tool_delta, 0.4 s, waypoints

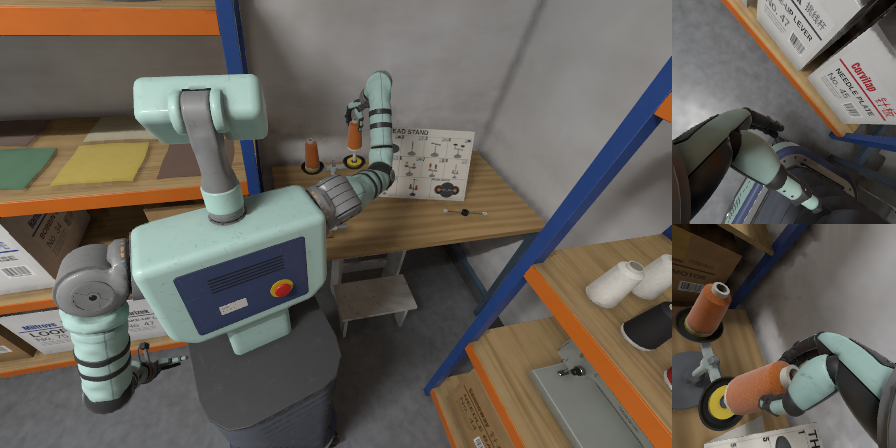R 99 551 1072, 8 100 3, -63 2 78, 39, tips 14 12 104, 18 63 105, 4 63 105. L -486 1151 448, 77 43 47, 56 -81 -18, 81, tips 13 10 103, 18 -89 104, 3 -89 105. Base. Camera 1657, 4 70 71, 100 -6 0

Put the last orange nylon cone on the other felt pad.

R501499538500500500485t501517497i500489498m500493498 L500500500500500500500 B500500500
